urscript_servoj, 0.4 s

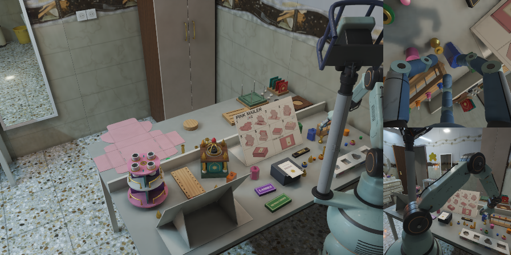R joints -11 41 95 39 32 -90, 557 204 116, 15 39 -91, 33 85 41, 36, tips 0 -26 147, 22 13 147, -23 13 147. Torso joints 308. Base. Camera -1253 347 1271, 77 30 -56, 34 -94 -4
servoj([-0.1968, 0.7150, 1.6510, 0.6872, 0.5589, -1.5739])
rq_move(190)
set_thumb([0.000, -0.026, 0.147])
set_index([0.022, 0.013, 0.147])
set_middle([-0.023, 0.013, 0.147])
set_torso([0.308])
set_base([0.000, 0.000, 0.0000])

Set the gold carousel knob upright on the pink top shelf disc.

servoj([-0.2031, 0.8148, 1.5908, 0.7304, 0.5248, -1.6186])
rq_move(191)
set_index([0.023, 0.013, 0.147])
